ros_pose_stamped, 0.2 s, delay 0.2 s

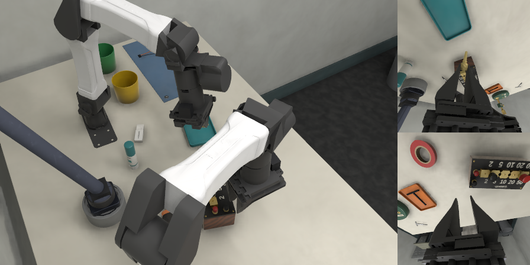R 251 -190 134, 9 -1 -100, 1 100 -1, 28. L 295 53 125, 3 -22 -98, 72 -68 17, 14. Camera 14 -513 831, 28 59 -76, 90 -44 -1
right_pose: {position: {x: 0.2514, y: -0.1904, z: 0.1344}, orientation: {x: 0.005, y: 0.999, z: -0.004, w: 0.046}}
right_gripper: {position: 0.0282}
left_pose: {position: {x: 0.2953, y: 0.0534, z: 0.1251}, orientation: {x: 0.915, y: 0.387, z: -0.028, w: 0.107}}
left_gripper: {position: 0.0145}

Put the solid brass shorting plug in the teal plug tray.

right_pose: {position: {x: 0.2551, y: -0.2169, z: 0.1463}, orientation: {x: 0.006, y: 0.999, z: -0.003, w: 0.054}}
left_pose: {position: {x: 0.2995, y: 0.0852, z: 0.0941}, orientation: {x: 0.936, y: 0.343, z: 0.068, w: 0.039}}
left_gripper: {position: 0.0045}
